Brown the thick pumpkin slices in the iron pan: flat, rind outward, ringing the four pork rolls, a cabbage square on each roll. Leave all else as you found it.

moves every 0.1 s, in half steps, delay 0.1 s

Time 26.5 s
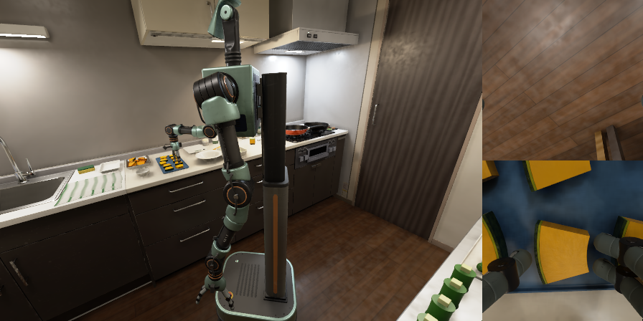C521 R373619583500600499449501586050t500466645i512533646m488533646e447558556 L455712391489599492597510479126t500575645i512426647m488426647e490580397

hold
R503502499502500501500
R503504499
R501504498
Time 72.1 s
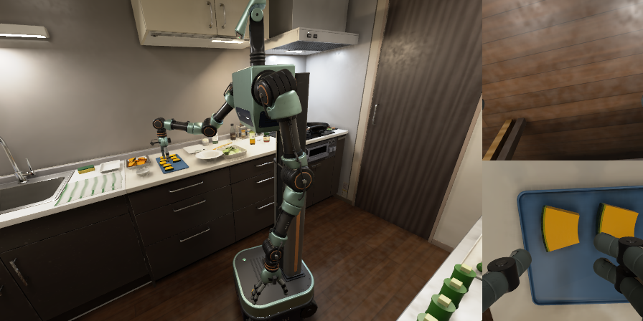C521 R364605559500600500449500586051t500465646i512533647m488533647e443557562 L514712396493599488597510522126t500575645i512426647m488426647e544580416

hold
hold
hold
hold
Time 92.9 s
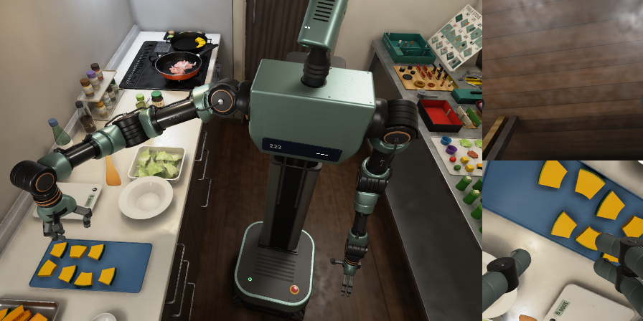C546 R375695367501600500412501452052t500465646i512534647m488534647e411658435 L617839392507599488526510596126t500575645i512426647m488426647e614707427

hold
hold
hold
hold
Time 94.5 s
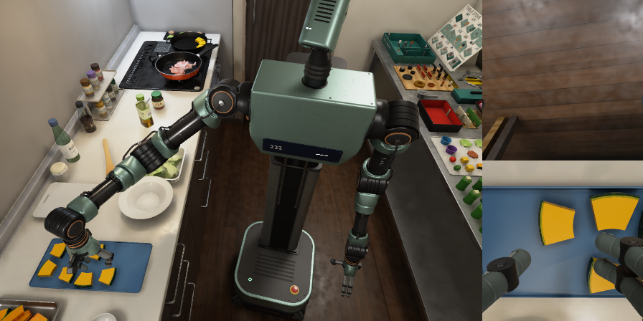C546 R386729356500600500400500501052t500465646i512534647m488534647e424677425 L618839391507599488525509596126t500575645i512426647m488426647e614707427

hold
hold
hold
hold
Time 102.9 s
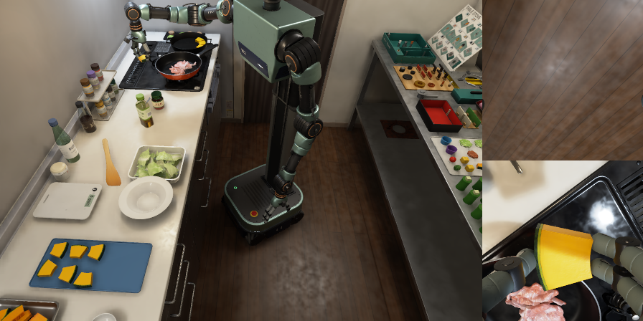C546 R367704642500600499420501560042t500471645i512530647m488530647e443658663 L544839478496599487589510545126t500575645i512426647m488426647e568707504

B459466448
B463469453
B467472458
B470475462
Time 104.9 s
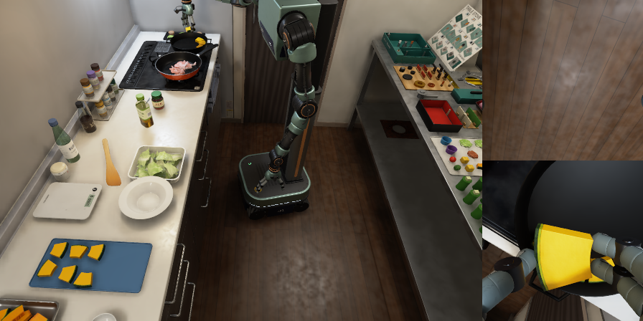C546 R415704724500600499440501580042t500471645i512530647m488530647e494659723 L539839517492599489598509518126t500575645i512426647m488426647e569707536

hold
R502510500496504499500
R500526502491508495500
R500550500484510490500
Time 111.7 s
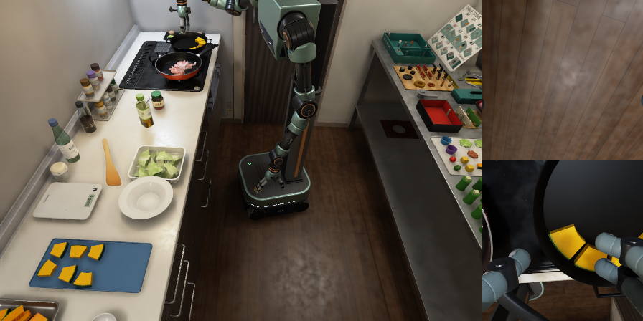C546 R409704716500600499507501600053t500465646i512534646m488534646e486666714 L539839516492599488598510519126t500575645i512426647m488426647e569707535

R499498492 B519517521
B524522527
B527525531
B531529535
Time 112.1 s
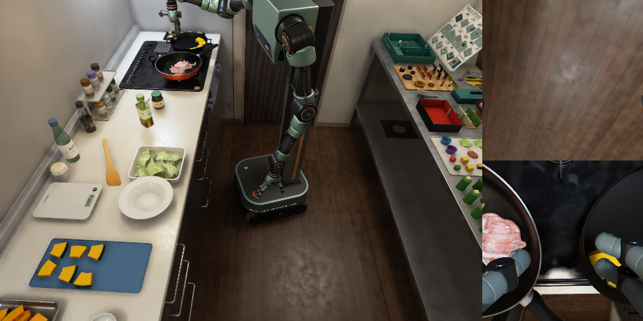C546 R396704697500600500501500600053t500465646i512534646m488534646e472666701 L538839506493599488596510525126t500575645i512426647m488426647e567707527

B534532540
B538536544
B540539547
B543542551
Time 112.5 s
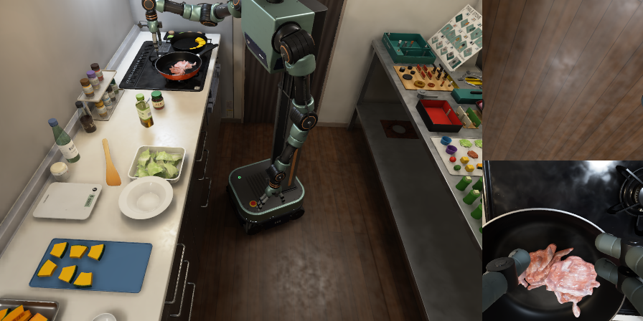C546 R375704660501600500489500599053t500465646i512534646m488534646e450666673 L538839488495599487593510536126t500575645i512426647m488426647e565707512

B545544554
B547546556
B550548558
B550548559
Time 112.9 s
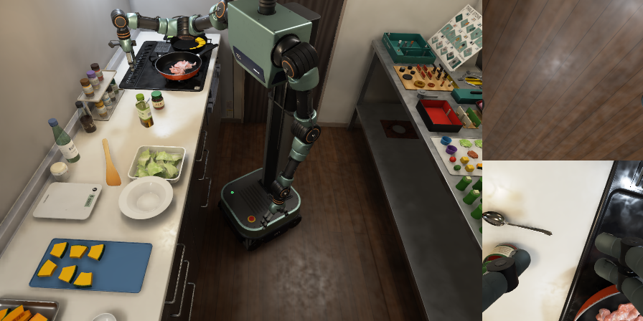C546 R353704605501600500472500596053t500465646i512534646m488534646e425666630 L543839462497599486585510551126t500575645i512426647m488426647e565707490

B550549560
B551550561
B552551562
B550550559
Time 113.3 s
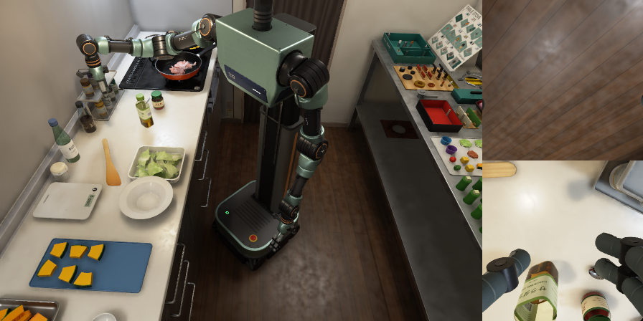C546 R339704541501600500455500589053t500465646i512534646m488534646e405666579 L553839435500599486574510566126t500575645i512426647m488426647e569707467

B549548558
B548547557
B547546556
B545543553
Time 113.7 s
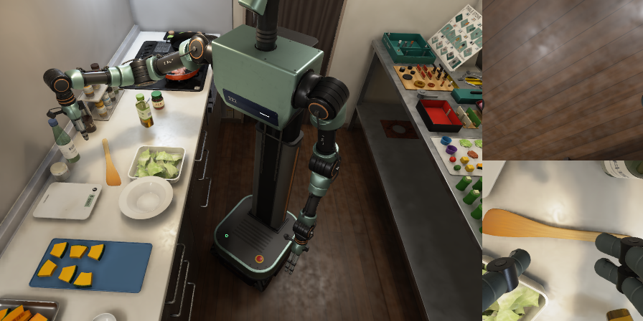C546 R338704475501600500439500580053t500465646i512534646m488534646e396665525 L567839411502599487561509578126t500575645i512426647m488426647e578707445

B543541550
B539538546
B536534542
B533530538
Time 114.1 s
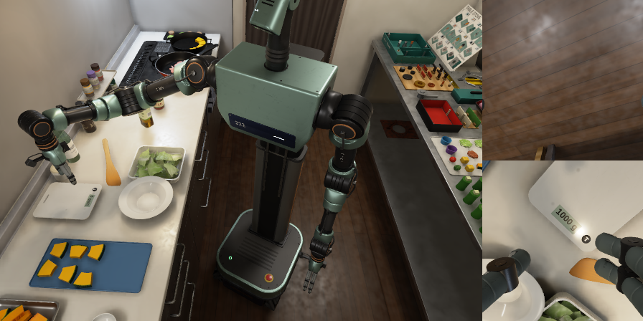C546 R347704420501600501428500569053t500465646i512534646m488534646e396666479 L583839392504599487548509587126t500575645i512426647m488426647e588707428

B529527534
B525524530
B522520526
B518516520
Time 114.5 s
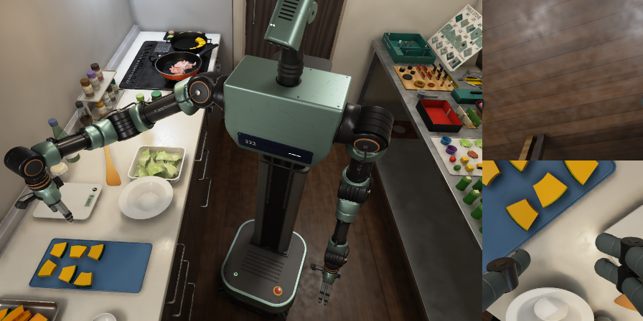C546 R357704384501600500421500561053t500465646i512534646m488534646e400665448 L595839382505599488539509592126t500575645i512426647m488426647e596707417

B513512514
B508507509
hold
hold
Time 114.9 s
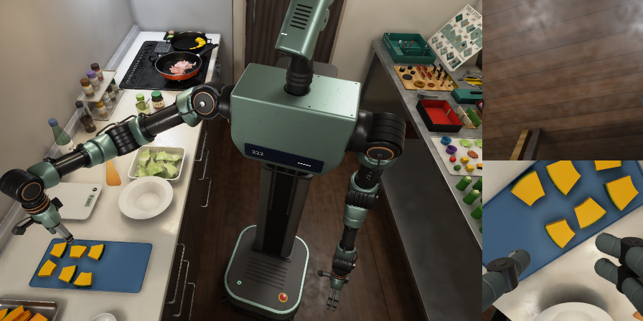C546 R364704368500600501418500557053t500465646i512534646m488534646e403665434 L601839377506599488534509593126t500575645i512426647m488426647e600707413

hold
hold
hold
hold
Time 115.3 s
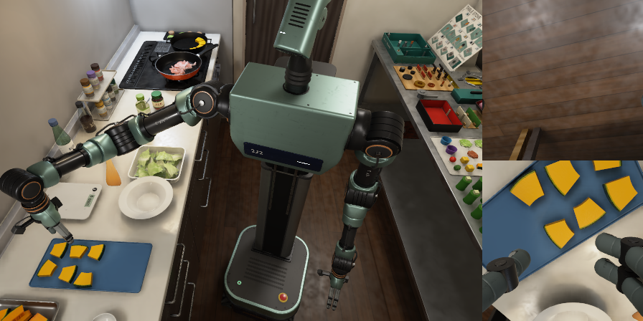C546 R363704369501600500418500557053t500465646i512534646m488534646e403666434 L601839377506599488534510593126t500575645i512426647m488426647e600707413

hold
hold
hold
hold
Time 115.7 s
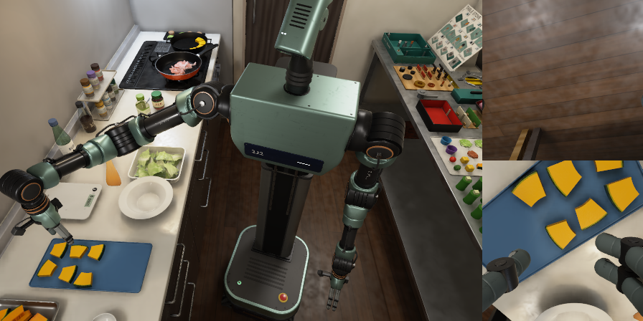C546 R363704368501600500418500557053t500465646i512534646m488534646e403666433 L601839377506599488534509593126t500575645i512426647m488426647e600707413

hold
hold
hold
R501508496500512500500
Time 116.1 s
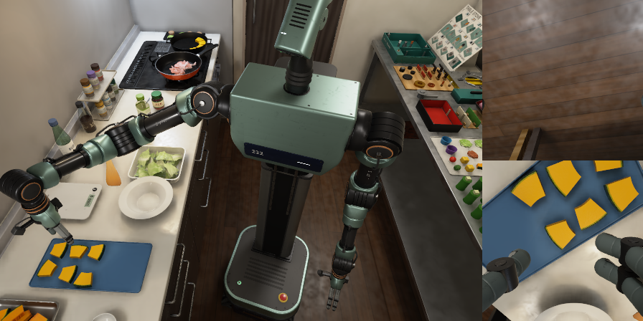C546 R363704368501600500418500557053t500465646i512534646m488534646e403666433 L601839377506599488534509593126t500575645i512426647m488426647e600707413

R500520488498526500500
R503538477498544500500
R505556469498562500500
R511566462498572500500
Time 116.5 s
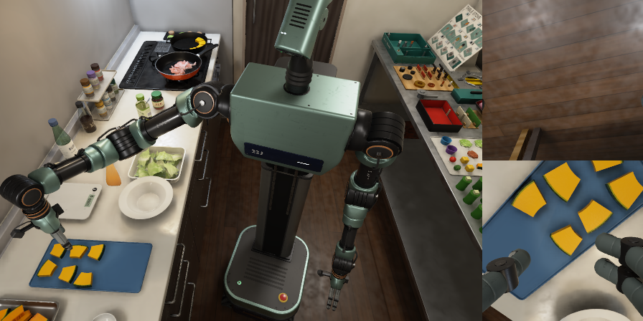C546 R363709365501600499430501572053t500465646i512534646m488534646e405669430 L601839377506599488534510593126t500575645i512426647m488426647e600707413

R512566460500574500500
R518564461502572502500
R523562464502566502500
R522548472500546502500
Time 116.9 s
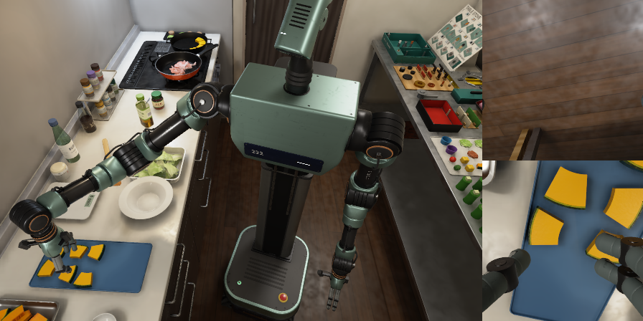C546 R365724356501600500479501598053t500465646i512534646m488534646e412676420 L601839377506599488534509593126t500575645i512426647m488426647e600707413

R517532481500524502500
R511514492
hold
R502498502500500500500
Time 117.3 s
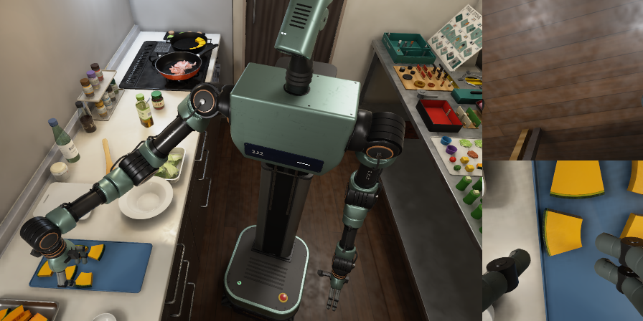C546 R369732352500600500502500600053t500465646i512534646m488534646e416680415 L601839377506599488534510593126t500575645i512426647m488426647e600707413

hold
hold
hold
hold
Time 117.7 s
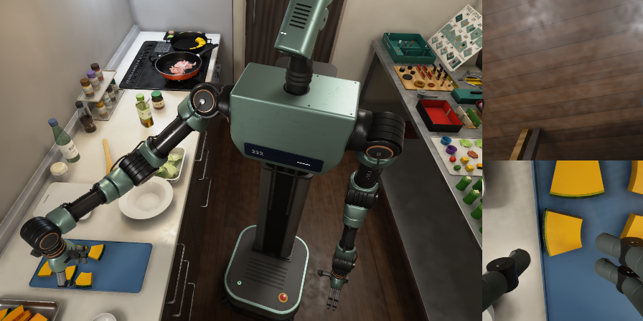C546 R369732352500600500502500600053t500465646i512534646m488534646e416680415 L601839377506599488534510593126t500575645i512426647m488426647e600707413

hold
R500516502
R500534502
R502546502500502500500
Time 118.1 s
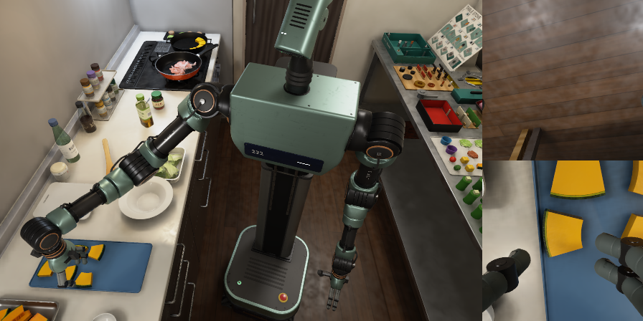C546 R369734352500600500502500600053t500465646i512534646m488534646e416680415 L601839377506599488534510593126t500575645i512426647m488426647e600707413

R502548502
R502540502
R502530502498500500500
R500516502
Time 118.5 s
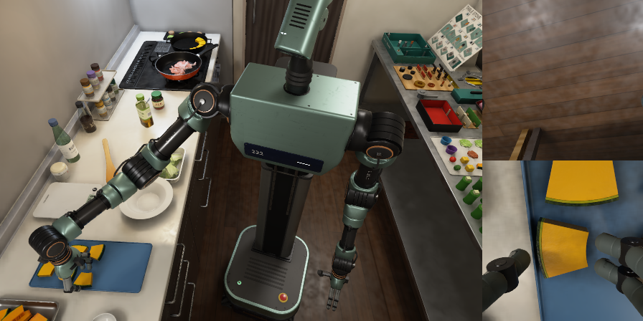C546 R369744352500600500503500600053t500465646i512534646m488534646e419682413 L601839377506599488534510593126t500575645i512426647m488426647e600707413

R500508502
R502502502
hold
R502498502
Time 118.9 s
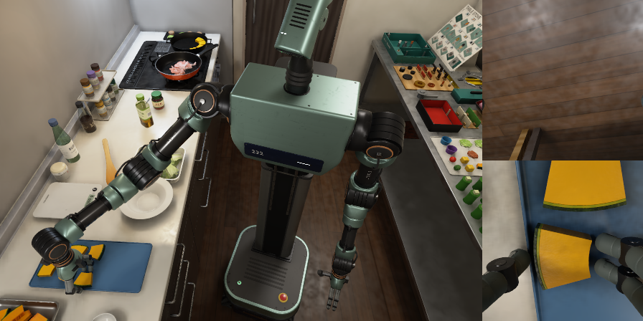C546 R369747352500600500503500600053t500465646i512534646m488534646e419682413 L601839377506599488534510593126t500575645i512426647m488426647e600707413

hold
hold
hold
hold
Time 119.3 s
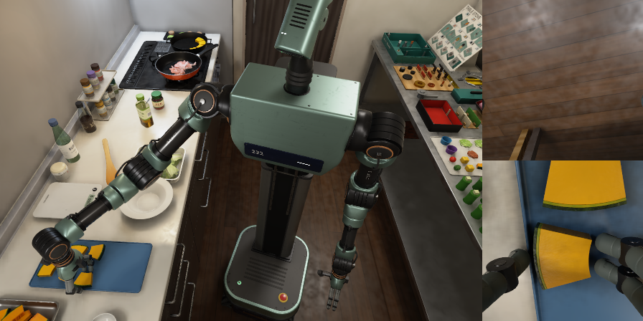C546 R369747352500600500503500600053t500464645i512534646m488534646e419682413 L601839377506599488534510593126t500575645i512426647m488426647e600707413

Ri500495500m500495500
R500498502502502500500
hold
Ri500495500m500495500
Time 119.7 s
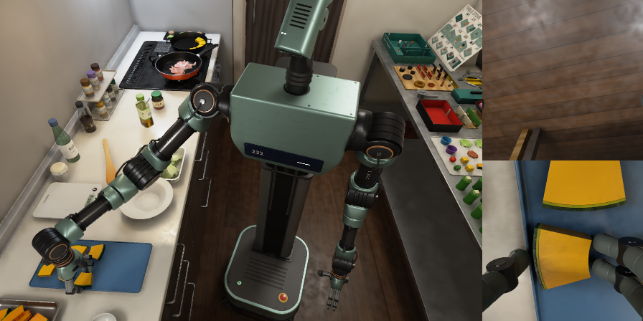C546 R369747352500600500503500600050t500464646i512531646m488531646e419682413 L601839377506599488534510593126t500575645i512426647m488426647e600707413

Ri500495500m500495500
Ri500495500m500495500
Ri500495500m500495500
Ri500499500m500499500
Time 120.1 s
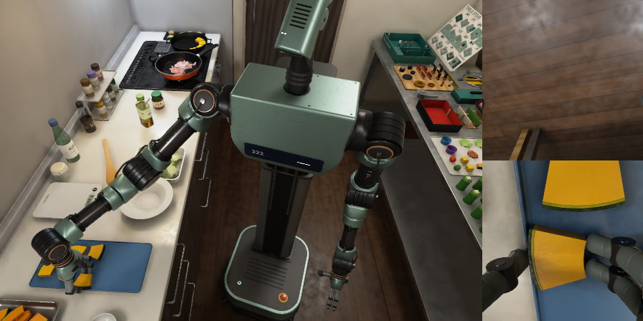C546 R369747352500600501504499600045t500464646i512526646m488526646e419682412 L601839377506599488534510593126t500575645i512426647m488426647e600707413

R502498502t500504500i500499500m500499500
Rt500505499i500498499m500498499
Rt500502500i500499500m500499500
Rt500498500i500501500m500501500
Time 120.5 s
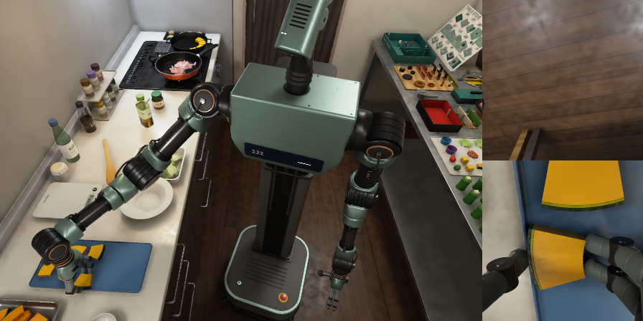C546 R369747352500600500504500600044t500465646i512526647m488526647e419682413 L601839377506599488534510593126t500575645i512426647m488426647e600707413

Rt500497500i500502500m500502500
Rt500496500i500503500m500503500
Rt500496500i500503500m500503500
hold
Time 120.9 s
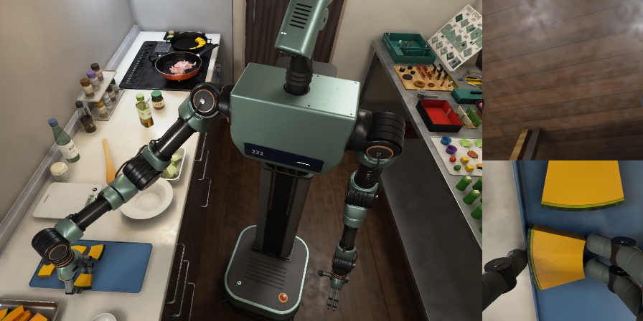C546 R369747352500600501504499600048t500462645i512527647m488527647e419682413 L601839377506599488534510593126t500575645i512426647m488426647e600707413

Rt500501500i500506500m500506500
Rt500503500i500506500m500506500
R502484502t500504500
R502468502
